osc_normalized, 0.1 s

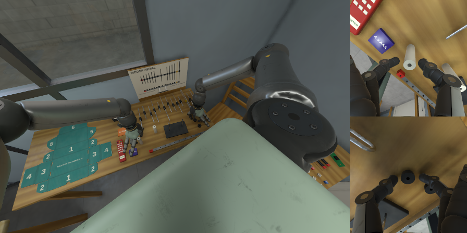R 384 -430 22, -5 -2 -100, -87 -48 5, 38, tips 0 -29 145, 23 98 134, 0 27 147, -23 102 129. L 464 -24 78, -3 5 -100, 50 -87 -5, 34, tips 0 27 145, 23 -102 130, 0 -24 147, -23 -102 130. Base. Camera 111 -44 760, 43 -32 -84, -59 -81 0

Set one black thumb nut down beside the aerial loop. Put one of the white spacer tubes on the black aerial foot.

[0.000, 0.000, 0.000, 0.000, 0.000, 0.000, 0.44, 0.000, 0.013, 0.000, 0.000, 0.000, 0.000, 0.000, -0.013, -0.002, 0.000, 0.000, 0.000, 0.000, 0.000, 0.000, 0.000, 0.000, 0.000, 0.50, 0.000, -0.008, -0.001, 0.000, 0.000, 0.000, 0.000, 0.013, -0.001, 0.000, 0.000, 0.000, 0.000, 0.000, 0.000]
